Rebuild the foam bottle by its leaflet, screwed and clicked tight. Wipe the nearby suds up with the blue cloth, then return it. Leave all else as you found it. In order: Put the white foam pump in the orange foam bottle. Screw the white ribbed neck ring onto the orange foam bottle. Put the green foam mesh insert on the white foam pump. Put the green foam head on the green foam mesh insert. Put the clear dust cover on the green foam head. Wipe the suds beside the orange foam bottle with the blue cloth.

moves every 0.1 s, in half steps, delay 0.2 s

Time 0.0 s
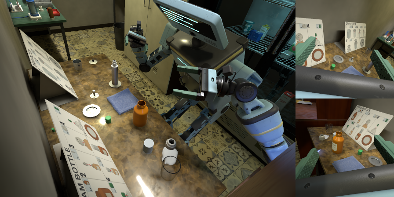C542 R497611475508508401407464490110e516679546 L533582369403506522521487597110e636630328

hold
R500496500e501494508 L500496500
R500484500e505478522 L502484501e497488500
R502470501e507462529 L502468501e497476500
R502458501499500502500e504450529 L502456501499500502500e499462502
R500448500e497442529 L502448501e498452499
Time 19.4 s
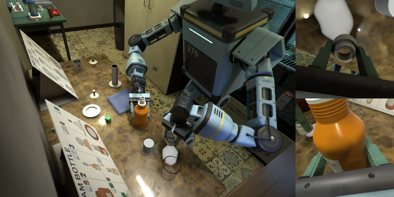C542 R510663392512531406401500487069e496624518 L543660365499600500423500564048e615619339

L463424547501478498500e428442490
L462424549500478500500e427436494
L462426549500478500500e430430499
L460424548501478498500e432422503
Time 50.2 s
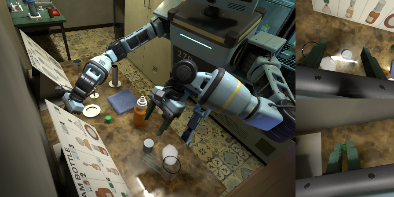C542 R422660379449574457436500576011e468618478 L515614340464589472440500580068e605582328

R590468540502492499500
R591464537502492499500
R588460534500492500500 L500500500
R588456530500492500500e492494524
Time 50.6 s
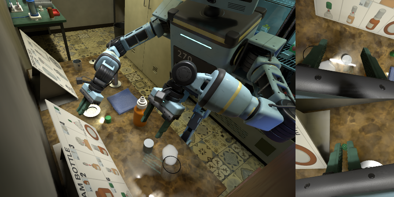C542 R442653389451574454431500573011e466620490 L514613339463588471438500579068e605581328

R587450528502492499500
R586448526502492499500
R583446526499494498500
R586446526501494497500
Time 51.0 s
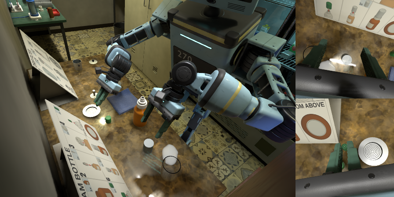C542 R461642395454574451427499568011e465619494 L514613339463588471438500579068e605582328

R586446526502492499500e495486479
R585444525500492500500e484462472
R581448523500492500500e478444467
R572454521502494499500e480440463
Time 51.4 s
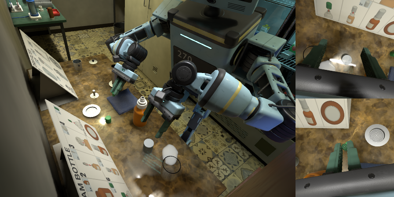C542 R479630402457574448423500564011e463615491 L514613339463588471438500579068e605582328

R555464516502496499500e485448467
R536478510e491464477
R519488504502498499500e495480486
hold
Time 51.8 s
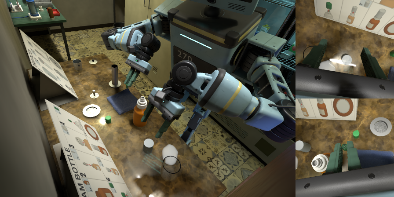C542 R492622406458574447421500562011e460605484 L514614339463588471438500579068e605582328

hold
hold
R500500500
R508502494e500494490
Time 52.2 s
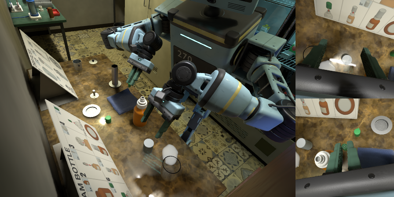C542 R492621406459574447421500561011e460604484 L514614339463588471438500579068e605582328

R522504485e501484470
R536506475e503474452
R547510470e507466439
R551510468e511458434
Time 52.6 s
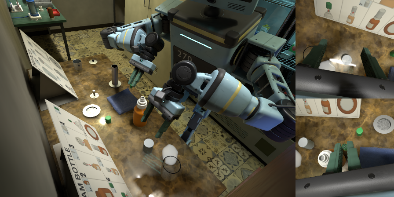C542 R497622403459574447421500561011e460600478 L514614339463588471438500579068e605582328

R551510468e515456437
R541510475e516464448
R524512486e510476472
R511516495e502488489
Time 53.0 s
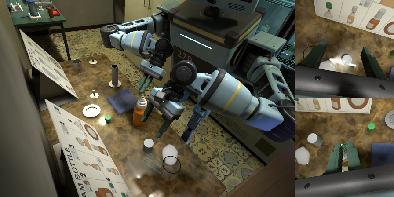C542 R507624396459574447421500561011e464591464 L514613339463588471438500579068e605581328

R503514498e501490497
R500516500e497490499
R500514500e497488499
R500512500e498492501
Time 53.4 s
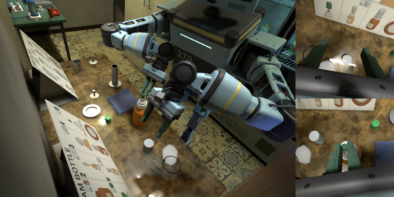C542 R509628396459574447421500561011e464589462 L514613339463588471439500579068e605581328

hold
hold
hold
R500500500
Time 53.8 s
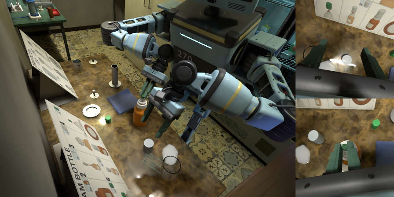C542 R509629396459574447421500561011e464588462 L514613339463588471439500579068e605581328

R500500500500500500517
hold
hold
hold
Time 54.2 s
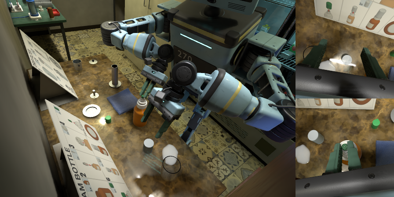C542 R509629396459574447421500561027e464588462 L514613339463588471438500579068e605581328

R500490500
R498470501
R477470499502500499505
R443492495505502494500
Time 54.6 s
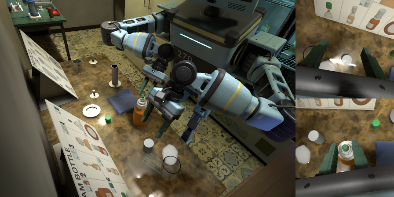C542 R509626396459574447421500561028e464586462 L514613339463588471438500579068e605581328

R416516494509504492506
R405532492510504490500
R405540492510504490507e482506558
R406544494510504490500e485504549
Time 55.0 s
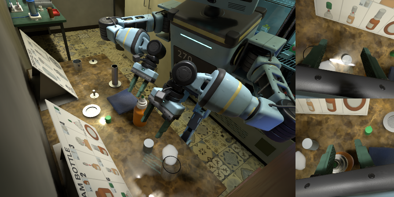C542 R493628394462580453422500563039e459586474 L514613339463588471439500579068e605581328

R413552494510504490505
R425566496510504490500
R441576499510504490500
R461586500512504492500
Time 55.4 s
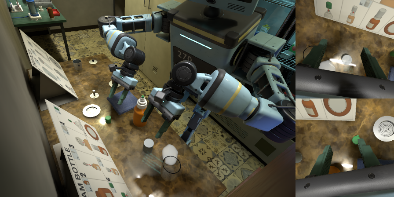C542 R474641392467586461424500565051e457589483 L514613339463588471439500579068e605582328

R480578499510504493500
R493556500505502494500
R498532501e503506498
Re502498499
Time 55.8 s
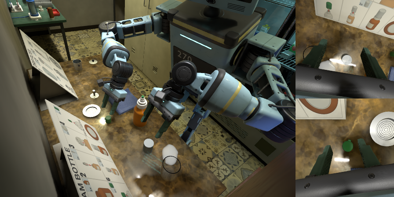C542 R468657392471590468426500567051e458596482 L514613339463588471438500579068e605582328

R500500500
hold
hold
R500512500500500500497
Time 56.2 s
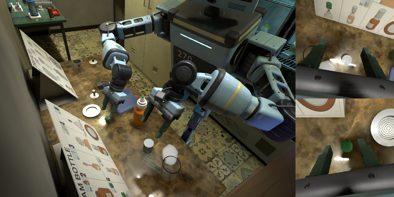C542 R468659393472591468426500567051e458596482 L514614339463588471438500579068e605581328

R500528500500500500496
R500538500
R500538500
R502536499
